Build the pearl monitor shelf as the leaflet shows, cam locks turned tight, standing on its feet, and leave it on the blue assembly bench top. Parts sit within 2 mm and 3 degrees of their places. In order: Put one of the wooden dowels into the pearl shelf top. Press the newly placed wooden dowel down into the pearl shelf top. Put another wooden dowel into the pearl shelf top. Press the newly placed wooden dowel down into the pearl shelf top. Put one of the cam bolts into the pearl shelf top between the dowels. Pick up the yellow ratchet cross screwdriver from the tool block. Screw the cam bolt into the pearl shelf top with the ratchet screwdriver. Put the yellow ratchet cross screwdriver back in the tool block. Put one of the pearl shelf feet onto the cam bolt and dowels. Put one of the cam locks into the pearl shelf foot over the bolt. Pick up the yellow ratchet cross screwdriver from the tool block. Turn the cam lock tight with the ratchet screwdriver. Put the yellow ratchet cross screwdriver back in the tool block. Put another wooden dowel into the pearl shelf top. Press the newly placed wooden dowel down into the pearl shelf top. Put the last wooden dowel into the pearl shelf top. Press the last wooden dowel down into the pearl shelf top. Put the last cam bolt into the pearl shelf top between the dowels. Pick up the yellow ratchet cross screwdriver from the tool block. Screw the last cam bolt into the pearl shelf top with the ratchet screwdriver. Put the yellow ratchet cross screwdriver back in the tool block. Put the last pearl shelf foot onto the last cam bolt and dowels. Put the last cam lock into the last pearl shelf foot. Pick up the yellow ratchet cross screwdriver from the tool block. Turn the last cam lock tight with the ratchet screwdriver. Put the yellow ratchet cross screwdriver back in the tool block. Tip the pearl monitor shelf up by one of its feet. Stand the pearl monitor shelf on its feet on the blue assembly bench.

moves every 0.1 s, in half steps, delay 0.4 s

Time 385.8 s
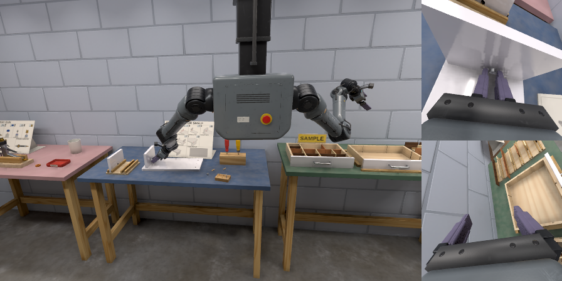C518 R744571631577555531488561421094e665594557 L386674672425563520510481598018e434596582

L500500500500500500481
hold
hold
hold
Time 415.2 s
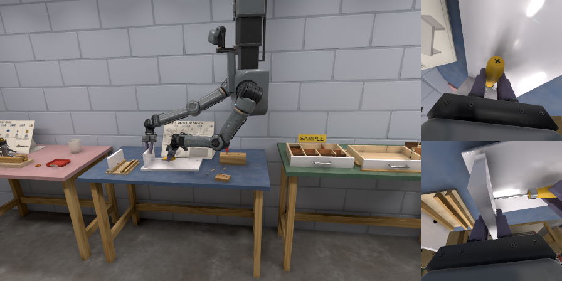C518 R380659672495591459599501488022e467581689 L415671670457580541495543410026e511615594

L487494498540490494500e486492502
hold
hold
hold
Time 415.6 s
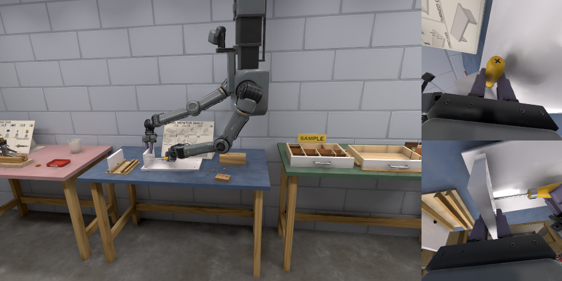C518 R380659672495591459599501489022e467581688 L415670671457553573503582443026e514618592

hold
L488500495494496502500
L488502493472498504500
L488504493445502506500
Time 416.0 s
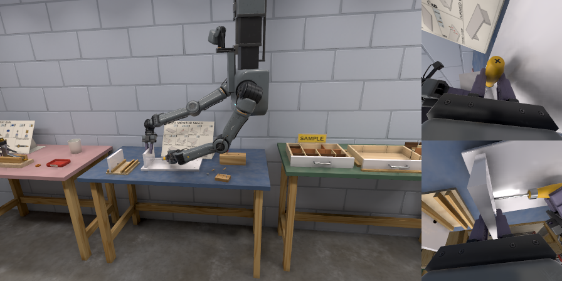C518 R380659672495591459599501489022e467581688 L415669671457540581506591458026e512617592

L487502491433502507500
L487502491432504510500
L487502491434506509500
L487500491434506509500
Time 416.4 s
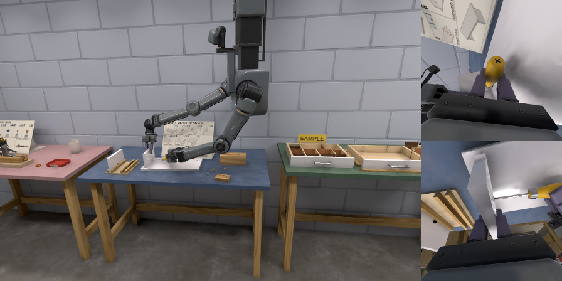C518 R380659672495591459599501489022e467581688 L415670671457551574504583445026e514617592

L488500493432506510500
L487498491436504509500
L487496491460502506500
L488496493491500505500
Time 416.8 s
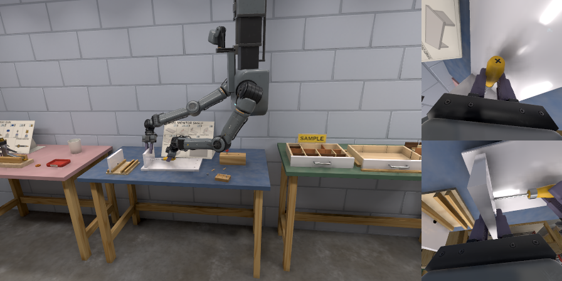C518 R380659672495591459599501489022e467581688 L415671670456579543497546411026e511616592

L489498497525496501500
L490498501554492499500e537532476
L488496502566490497500e544534479
L487494500567488494500e541526492
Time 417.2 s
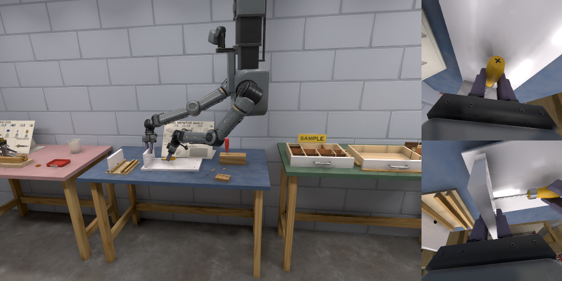C518 R380659673495591459599501488022e467581688 L415671669454588514492511401026e502609597

L488494502569488494500e532518501
L488494502569488494500e518508503
L487494500567488493500
L487494500562488492500
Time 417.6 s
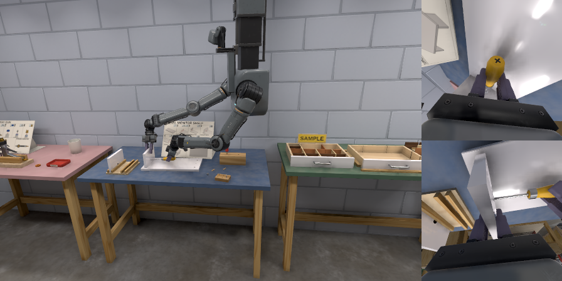C518 R380659672495591459599501489022e467581688 L415671670457578545496549413026e509615593

L489496497538490495500
L489496497508494498500
L488500495473498502500
L488504493445500506500
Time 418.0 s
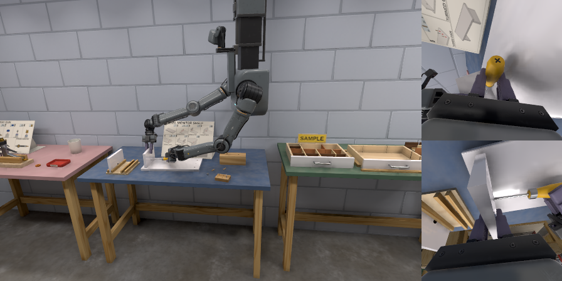C518 R380659672495591459599501488022e467581688 L415670671457548576503585448026e514617592

L489502493433502507500
L489502491432504510500
L489502491432506510500
L489500491430506510500
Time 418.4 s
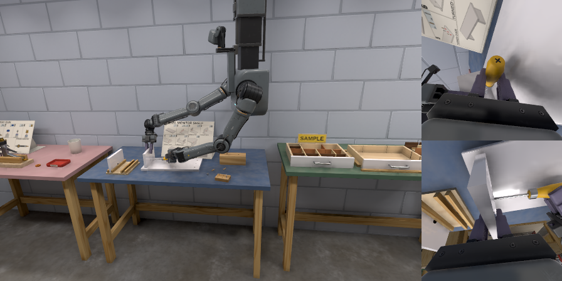C518 R380659672495591459599501489022e467581688 L415670670457551574504583445026e514617593

L489500493429506509500
L489498491436506509500
L486498489458504506500
hold
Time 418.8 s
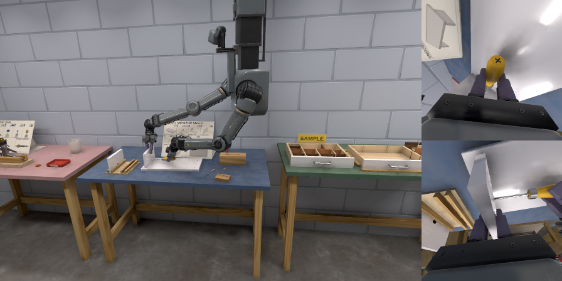C518 R380659672495591459599501489022e467581688 L415671670456579543497546411026e512616593

hold
hold
L493498498499498502500
hold
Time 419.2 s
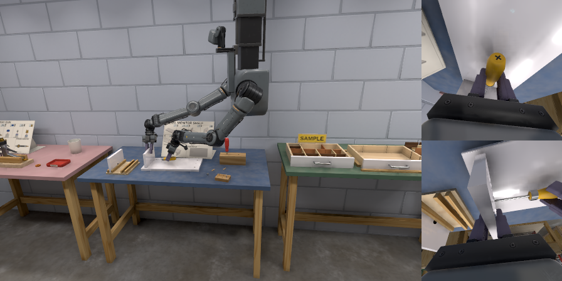C518 R380659672495591459599501488022e467582688 L415671669454588513492511401026e503609597

L501496498500498494500
L508492498498496488500
L509490508499496490500
L506488519
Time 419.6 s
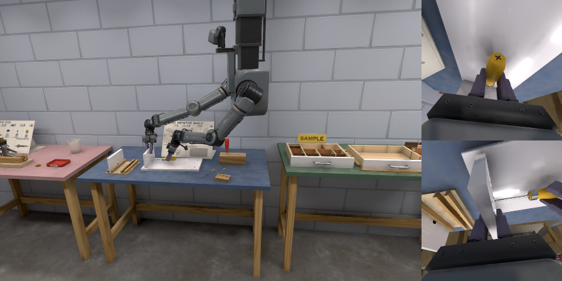C518 R380659672495591459599501489022e467581688 L415671668453588512492510401026e502609597

L502492514499500498500
hold
hold
R500500500500500500528
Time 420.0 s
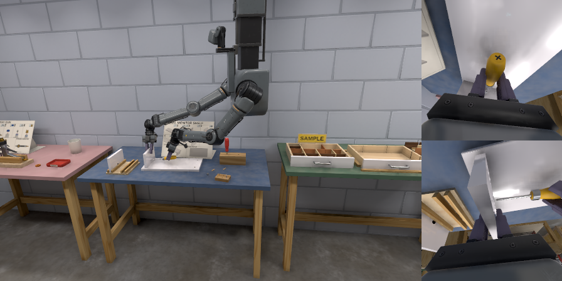C518 R381659672495591459599500489022e468582688 L416669670459590512494510401026e502608599

hold
hold
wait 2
L500498500
hold
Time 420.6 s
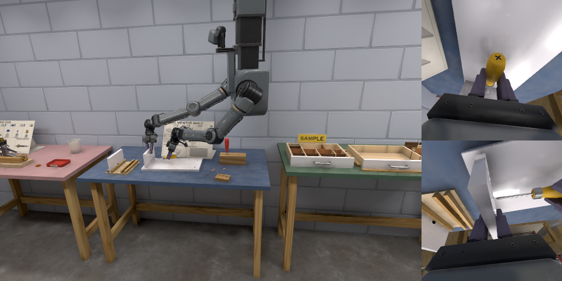C518 R381659672495591459599500489022e468582688 L416668671459591511494510401026e502607601

hold
hold
hold
hold
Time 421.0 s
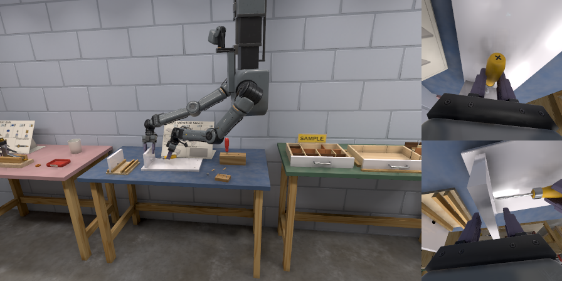C518 R381659672495591459599500489050e468582688 L416668671459591511494510401026e502607601

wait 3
R501490504
R501474510
R499456519500498500500 L500492500
R498438530501498502500e501502498 L500480500
R487422533505498509500 L500468500
R468412533513496517500 L500460500
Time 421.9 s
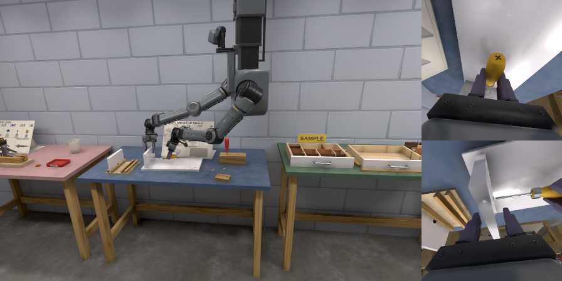C518 R381658673495591459599500489050e468582687 L416668671459591511494510401026e502607601

R456408534520494523500 L500460500
R449404538522494525500 L498466501
R448406536522494525500 L500478500
R448404536522494525500
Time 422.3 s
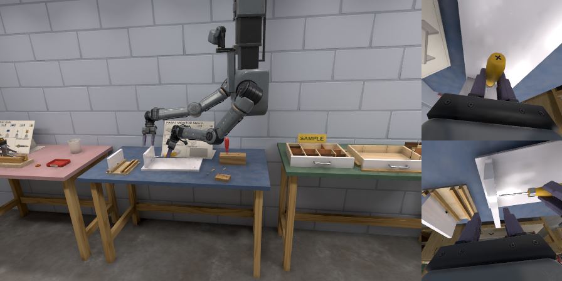C518 R379643679491592461599506490050e469584686 L416663671459591511494510401026e502608600

R450402536521494523500
R450402536523494522500e479458513 L498500501
R448402536523494522500
R448402534522492518500
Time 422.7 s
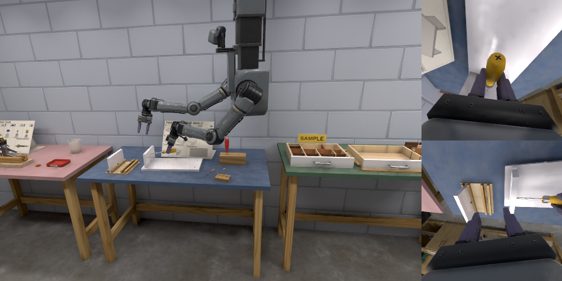C518 R368622687475594476597525497050e467582688 L416657671459591511494510401026e502608600

R452406533522494516500
R457414532519494515500
R466432525514496512500
R476450518509498510500
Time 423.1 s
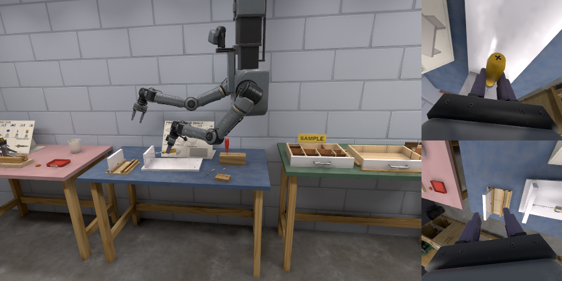C518 R357600695460591491591540508050e463573691 L416657671459591511494510401026e502608600

R486472508506498507500
R495490504
hold
R500500500
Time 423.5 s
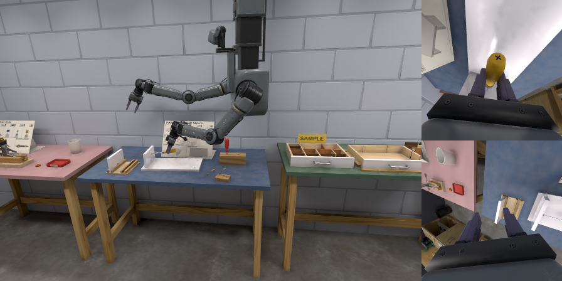C518 R348583701451587501586548517050e459561694 L416657671459591511494510401026e502608600

hold
R500498500 L500498500e495494497
R500492500e499484496 L500490500e495488497
R499482498e499474496 L500480500e498480499
R499472498e500470500 L500472500e498472501
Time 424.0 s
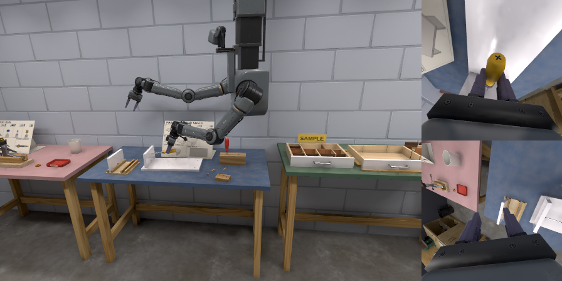C518 R347580702450586502585549519050e459559695 L416657671459591511494510401026e502608600

R500464500e501464502 L500464500e500464500
R500456500e499456502 L500456500e501458502
R500448500e498450501 L500448500e499456502
R500448500e499450502 L500448500e498456501
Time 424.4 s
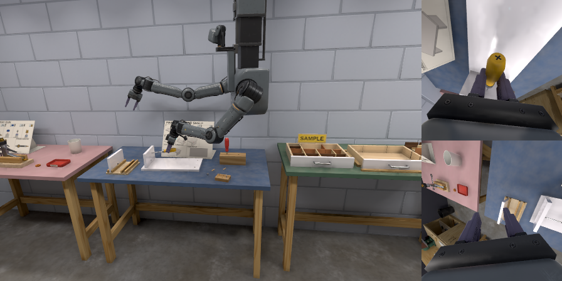C518 R347578702450586502585549519050e458556694 L416655671459591511494510401026e501605600

R500452500e499454502 L500452500e498456501
R500456500e501456502 L499456498e501458502
R500454500e500456500 L500454500e501458502
R500458500e500456500 L500458500e498458501
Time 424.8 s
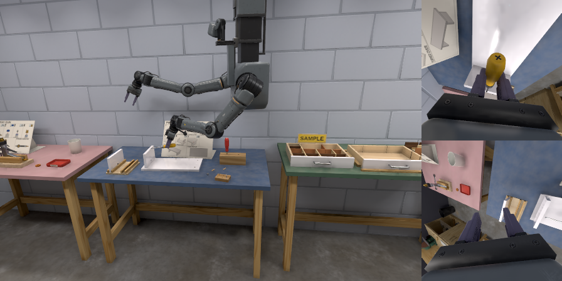C518 R347568702450586502585549519050e458546694 L416645671459591511494510401026e501596600

R500460500e500458500 L500460500e498458501
R500458500e501458502 L500458500e500458500
R500456500e501456502 L500456500e501458502
R500456500e501456502 L500456500e498458501
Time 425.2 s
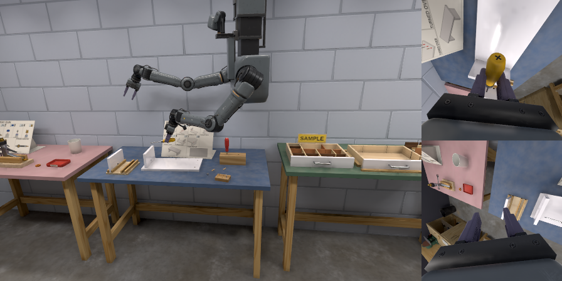C518 R347558702450586502585549519050e458536695 L416635671460591511494510401026e501587600

R500460500e500458500 L500460500e498458501
R500460500e500460500 L500460500e498458501
R500460500e501458502 L500458500e501458502
R500458500e501456502 L500456500e501458502
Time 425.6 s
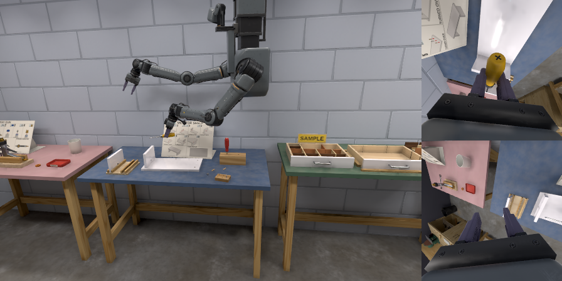C518 R347548702450586502585549519050e458527695 L416625671459591511494510401026e501577600

R500456500e501456502 L500456500e498458501
R500458500e500458500 L500460500e498458501
R500460500e500458500 L500458500e500458500
R500458500e500458500 L500456500e501458502
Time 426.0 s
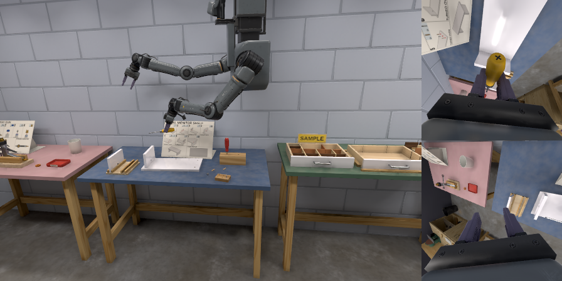C518 R347539702450586502585549519050e458518695 L416616671459591511494510401026e501568600

R500458500e501458502 L500456500e500458500
R500462500e501460502 L500462500e498458501
R500470500e500464500 L500472500e498458501
R500480500e500474500 L500480500e500470500
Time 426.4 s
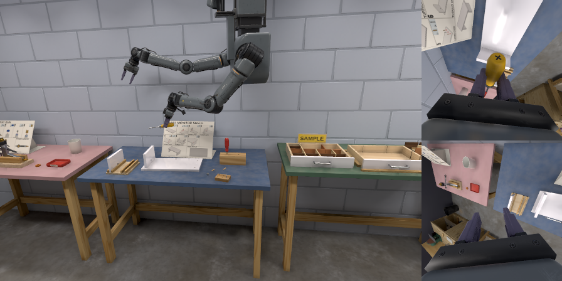C518 R347530702450586502585549519050e458508694 L416607671459591511494510401026e501559600

R500490500e500488500
Re500498500
hold
L500496500
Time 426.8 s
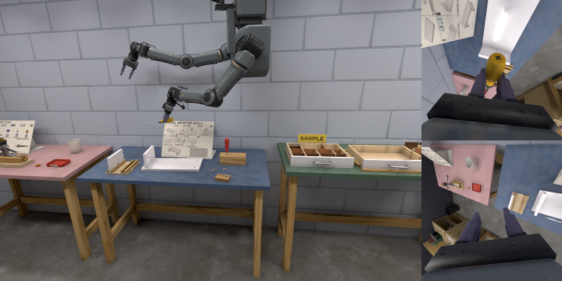C518 R347522702450586502585549519050e458499694 L416598671460591511494510401026e501549600

hold
R500500500
hold
Le488494495
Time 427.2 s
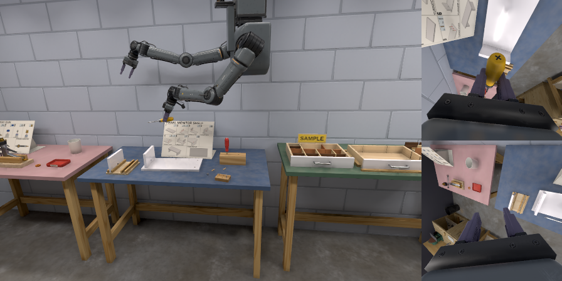C518 R347521702450586502585549519050e458498694 L416597671459591511494510401026e501547600

Le481490491
hold
Le491494498
hold
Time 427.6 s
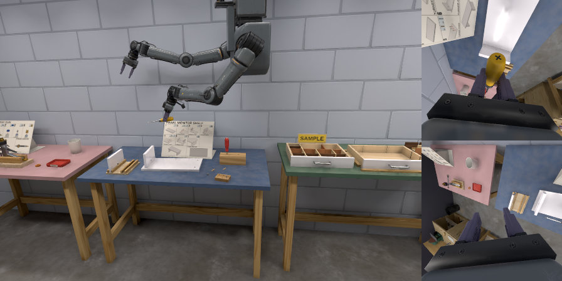C518 R347521702450586502585549519050e458498694 L416597671459591511494510401026e501548600

hold
hold
hold
B500501504
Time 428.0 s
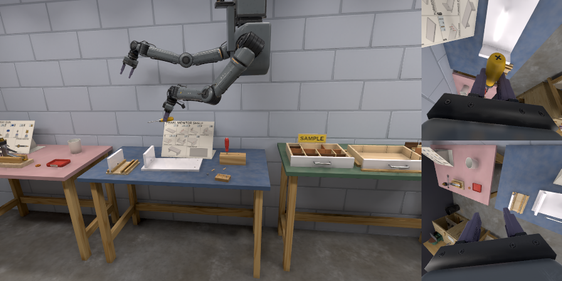C518 R347521702450586502585549519050e458498694 L416597671459591511494510401026e499546598

B501502515
B502503530
B502505545
B503507556
B503508564
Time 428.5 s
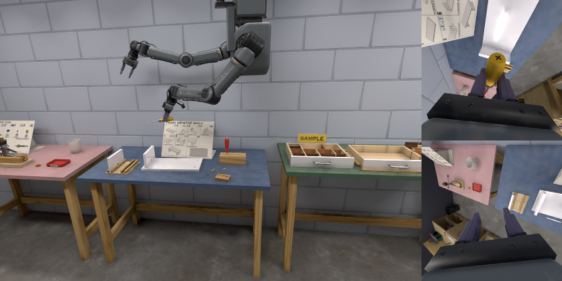C518 R347520701450586502585549519050e458498694 L416597670459591511495510401026e498546598

B503508568
B503508568
L500500500 B504508563
B503507555
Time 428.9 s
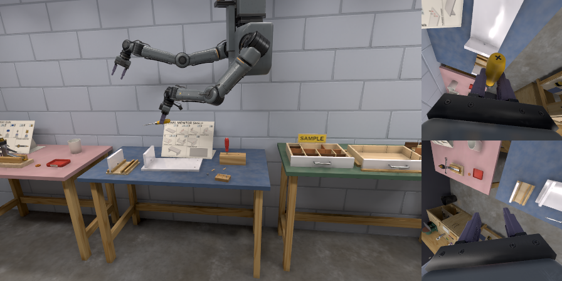C518 R340521672450586496582549530050e451498679 L413597650458591506507510401026e504546588

B502505543
B501503529
B501502513
B501501509
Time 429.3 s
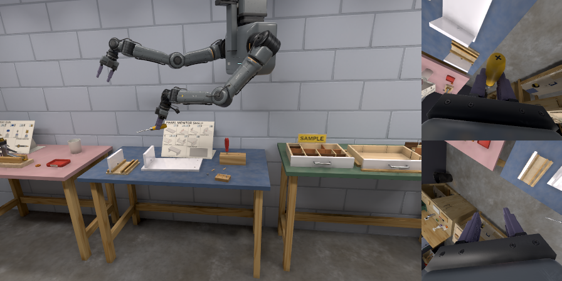C518 R337521623452587486574549546050e445498652 L413597616458591497528510404026e514546575

B502501518
B503503535
B505505549
B506506560
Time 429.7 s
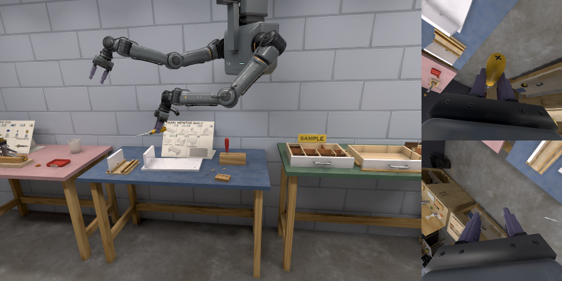C518 R339520600453586481569549553050e444498640 L415597600458591493537510407026e520546569

B506506566
B506506568
B506506567
B506505561
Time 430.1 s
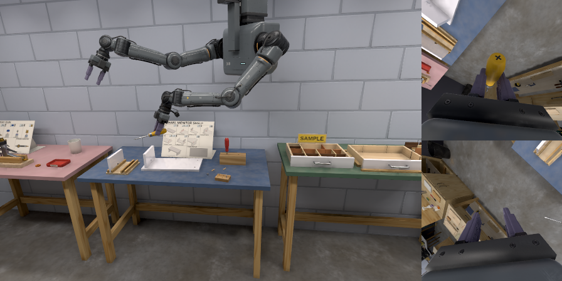C518 R343521578456586477564549559050e443498627 L418597586459591489545510411026e526546564

B505505551
B504504537
B502502522
B501500510
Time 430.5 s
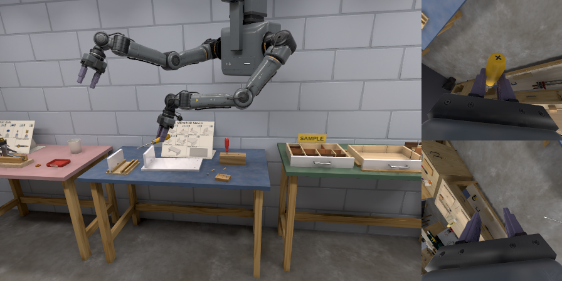C518 R358520531461587468550549571050e445498601 L430597555462591481563510423026e540546556

B501500512
B503501525
B505502542
B507503555
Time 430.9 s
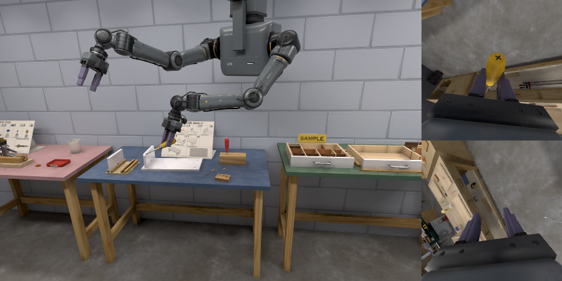C518 R371520506465586464541549577050e449498585 L440597537465591477572510431026e548546552

B508503563
B509503567
B509503567
B508503563
